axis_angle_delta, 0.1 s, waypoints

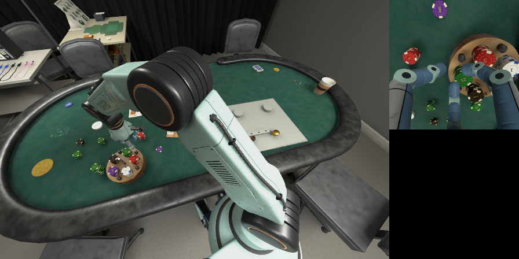R 445 322 920, 0 0 -100, -60 80 0, 26, tips 0 -22 147, 18 11 146, -18 11 146. Base. Camera 39 178 1477, 51 -25 -83, -44 -90 0

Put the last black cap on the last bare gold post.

position: -3.0 -9.6 -0.8; rotation: -0.16 0.07 -0.99 2.9; gripper: 2.8; thumb: 0.0 0.0 0.1; index: 0.1 0.1 0.0; middle: -0.1 0.1 0.0
base: 0.0 0.1 0.0
